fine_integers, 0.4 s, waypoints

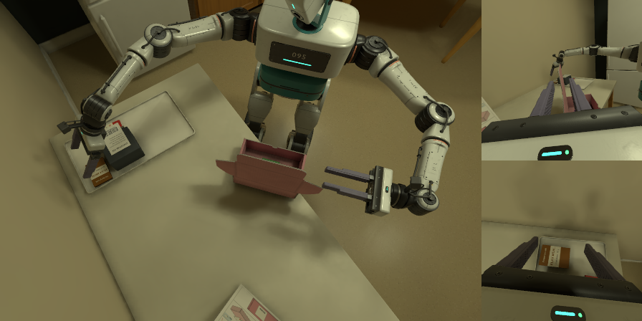R 668 -634 894, 44 -42 -80, -69 -73 1, 115. L 565 165 1054, 0 -100 0, -100 0 0, 37. Base. Camera 885 -13 1808, -37 -9 -92, -27 96 1
66813,-63435,89442,25732,-10186,8619,11482,56492,16461,105377,12061,-12146,12097,3696,0,0,0

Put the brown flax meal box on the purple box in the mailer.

67446,-64145,89531,25516,-10277,8797,11482,56484,16455,105388,12052,-12147,12089,3696,4,5,2
